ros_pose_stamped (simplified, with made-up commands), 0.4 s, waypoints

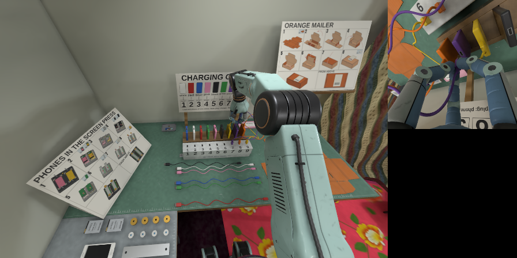R 603 -125 174, -4 -24 -97, 92 38 -14, 2, tips 0 -3 146, 15 8 144, -3 6 147. Base. Camera 55 200 695, 70 -8 -71, -12 -99 0
pose: {position: {x: 0.6026, y: -0.1252, z: 0.1740}, orientation: {x: 0.546, y: 0.829, z: -0.113, w: 0.048}}
gripper: {position: 0.0018}
thumb: {thumb_x: 0.0000, thumb_y: -0.0034, thumb_z: 0.1457}
index: {index_x: 0.0146, index_y: 0.0079, index_z: 0.1439}
middle: {middle_x: -0.0029, middle_y: 0.0060, middle_z: 0.1465}
base: {forward: 0.0000, left: 0.0000, turn_left: 0.000}

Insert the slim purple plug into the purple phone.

pose: {position: {x: 0.6019, y: -0.1255, z: 0.1718}, orientation: {x: 0.550, y: 0.827, z: -0.106, w: 0.047}}
gripper: {position: 0.0120}
thumb: {thumb_x: 0.0000, thumb_y: 0.0149, thumb_z: 0.1344}
index: {index_x: -0.0025, index_y: -0.0012, index_z: 0.1337}
middle: {middle_x: 0.0200, middle_y: -0.0119, middle_z: 0.1266}
